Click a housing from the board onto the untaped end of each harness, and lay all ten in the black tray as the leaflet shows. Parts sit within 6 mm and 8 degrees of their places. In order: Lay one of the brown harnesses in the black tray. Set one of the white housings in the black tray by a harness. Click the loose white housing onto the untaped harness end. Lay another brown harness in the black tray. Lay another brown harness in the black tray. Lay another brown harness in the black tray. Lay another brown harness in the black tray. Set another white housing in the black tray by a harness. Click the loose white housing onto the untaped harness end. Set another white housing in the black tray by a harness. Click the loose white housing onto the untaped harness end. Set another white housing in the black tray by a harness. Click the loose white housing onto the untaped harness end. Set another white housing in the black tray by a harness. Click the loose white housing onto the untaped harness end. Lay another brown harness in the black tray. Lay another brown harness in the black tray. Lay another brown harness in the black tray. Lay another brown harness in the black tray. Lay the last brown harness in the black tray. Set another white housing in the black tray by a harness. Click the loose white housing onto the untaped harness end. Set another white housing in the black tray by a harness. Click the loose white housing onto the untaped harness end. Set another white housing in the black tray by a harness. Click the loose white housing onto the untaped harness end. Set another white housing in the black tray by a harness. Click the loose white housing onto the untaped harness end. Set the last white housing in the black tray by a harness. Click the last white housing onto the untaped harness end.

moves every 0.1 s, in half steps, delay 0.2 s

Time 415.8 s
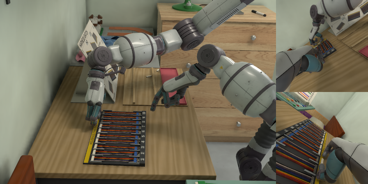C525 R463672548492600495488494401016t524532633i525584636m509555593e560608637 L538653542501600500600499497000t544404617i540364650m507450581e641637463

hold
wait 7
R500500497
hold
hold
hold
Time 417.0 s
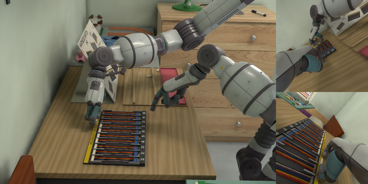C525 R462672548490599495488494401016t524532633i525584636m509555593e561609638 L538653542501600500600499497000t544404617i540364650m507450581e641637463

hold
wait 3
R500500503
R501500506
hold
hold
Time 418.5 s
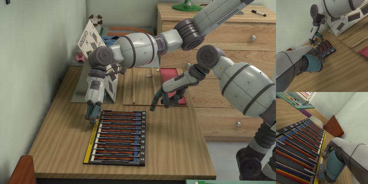C525 R462671549490599495488494401016t524532633i525584636m509555593e561609638 L536654543501600503600499497000t544404617i540364650m507450581e641637463

R510502500502558494500 L441538495528498499500e494494485
R510498500501570496500 L468532495517498501500e502496494
R513498500501576496500i500501500e556548493 L488522499
R516502499499578494500 L497516500503500502500
R513498500498580496500 L497506500
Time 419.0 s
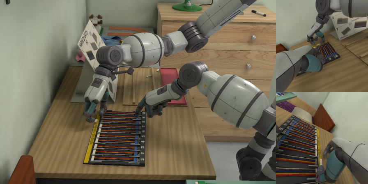C525 R463668549492600500451496413025t524526633i525590635m509555593e568613642 L522662542502597524600499498000t544404617i541364650m507450581e638636461

R509496502500580497500 L496502499
R512502501500576497500e538534448
R512502501500570497500e521520460
R509500502501554498500e511512466
R506502499501536498500e509512469
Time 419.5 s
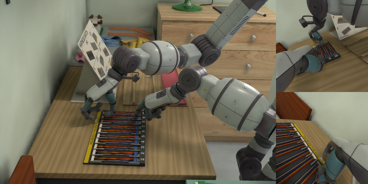C525 R467669550499600500406499466026t524526633i525590635m509555593e581626632 L521665542501597526600499498000t544404617i541364650m507450581e639636461

R503502500503520500500
R503502500503512500500
hold
R500500500500502500500
hold
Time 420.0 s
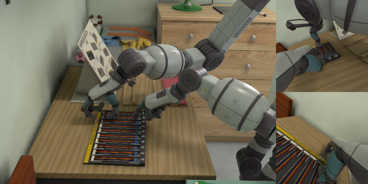C525 R468669550500600500400500496026t524526633i525590635m509555593e583628626 L521665542501597526600500498000t544404617i541364650m507450581e639636461

hold
R497506500501502493500 L500516500
R494510501500502487500 L500530500
R494514501501502486500 L504538498
R496514502500502490500 L508536496
R499510502 L514538495i499501500
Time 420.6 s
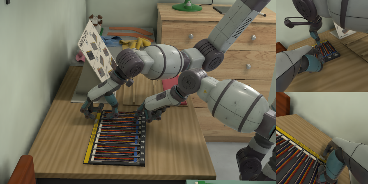C525 R468670550504600500400504498026t524526633i525590635m509555593e582627624 L521667542501597526600500498000t544404617i541364650m507450581e640636461

R499506502500500497500 L515542497i497503501
L510538497
L504530498i495507503
Li493511505
Li493512506
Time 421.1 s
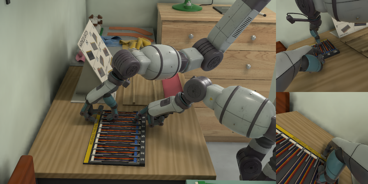C525 R468672550509600500400509499026t524526633i525590635m509555593e580627623 L523672542495596527600506498000t544404617i545352644m507450581e646636460

Li492515507
Li492516507
R494500501 Li491518508
R493500499 Li491519508
Li491521508
L502526497496500482500i491522508
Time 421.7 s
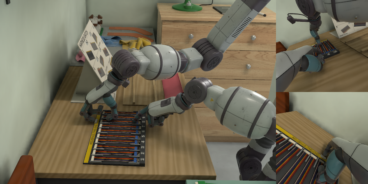C525 R468672550509600500400509499026t524526633i525590635m509555593e580627623 L523672542494596528600507497000t544404617i543353644m507450581e647636460

R497500500 Li490523509
Li490524509
R500500500 Li490525509
R508498499 Li491527509
R514500498 Li491528509
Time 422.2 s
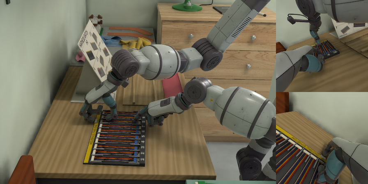C525 R468672550509600500400509499026t524526633i525590635m509555593e580626622 L523671542494596528600507496000t544404617i542355645m507450581e647636460

R517502498502500501500 Li491529509
R514502498502500504500 Li491530509
R514502498501500506500 Li490532509
R514506498498500509500 Li490533509
R515508497500500513500 Li490534509
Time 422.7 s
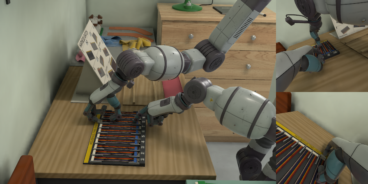C525 R472672550507600500400507499026t524526633i525591635m509555593e583628624 L522671542494596528600508496000t544404617i541357646m507450581e647636460

R512510497501500511500 L508532496i491534509
R507510498501500506500i500498500 Li491535508
Ri500496500 Li492536508
Rt500498501 Li492536508
Ri500495500 Li492537508
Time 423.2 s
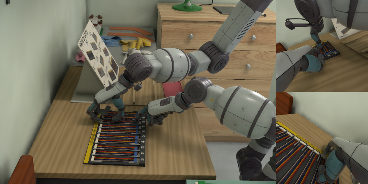C525 R474672550499600500400499499026t524527632i524594635m509555593e588631626 L522671542493596528600509497000t544404617i540361649m507450581e647636460

R504510498t500497502i501494500
R511510499500498500500
R517510498 Li492537507
R521512496501496498500i501492499
R524512496t500498501
R525514497i501488498
R526514495500496497500i502485497 Li492537506
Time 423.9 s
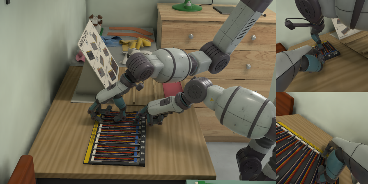C525 R476672550498600500400498498030t524526634i524597637m509555593e590631627 L522671542492596528600509497000t544404617i540362649m507450581e647636460

R526516495i503481496e510504513
R525516497501496496500i503477495 Li491538506
R521516496t501499500i504474494
Ri504473493
Rt502500500i505471492
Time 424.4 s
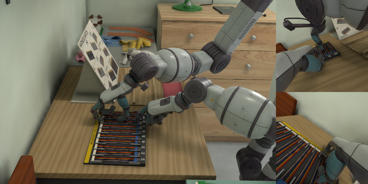C525 R479671549497600499400497496033t524525634i523602637m509555593e591632629 L522670542492596528600509497000t544404617i540364650m507450581e647636460

R511516496t500500501i502484498 Li492535506
R505516496t499504500m500500497
R502516497t499508500i502483498m500499496
R500516497t500508499i503482497m500499496 Li492535506
R500516497i502483497m500500496 Li492535506
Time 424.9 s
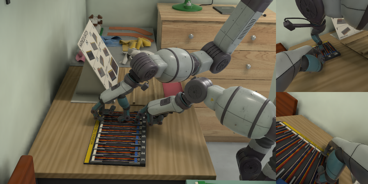C525 R479671549498600500400498495032t525525634i523601637m509555592e591632629 L522670542492596528600509497000t544404617i540365650m507450581e647636460

R500514497501500493500m500500496
R501510496501500488500i502487498m500500496
R500508497501500486500t500491500i501496498m500500506 Li492534506
R490506497501502486500
R472504496501504483500i501496498
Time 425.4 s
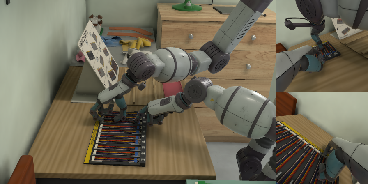C525 R477672550500600500400500496021t525533633i524595636m509554585e589631628 L522670542492596528600509497000t544404617i540365650m507450581e647636460

R468500498501506486500
R478498498i500499500 Li492534506
Ri500501501m500500501
R499504502
Li492532505
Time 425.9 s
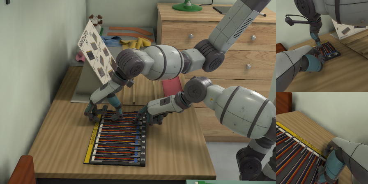C525 R473671549511599500401511499028t524524633i525591634m509554592e582628623 L522670542492596528600509497000t544404617i540365650m507450581e647636460

hold
R498506499
R500510500
R500510500 Li492531506
R500508500
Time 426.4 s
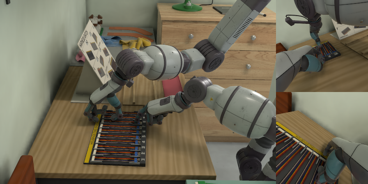C525 R472671549511599500401511499028t525524633i525592635m509554593e582628623 L522670542492596528600509497000t544404617i540365650m507450581e647636460

Li492531506
Ri499501500 Li492531506
Li492531506
R497498500500500500500
R490480500499500507500
R488460509500496510500t499503500i500497500 L506530499i492530506
R500446523499488507500t500506500i501493500e490484553 L499514502
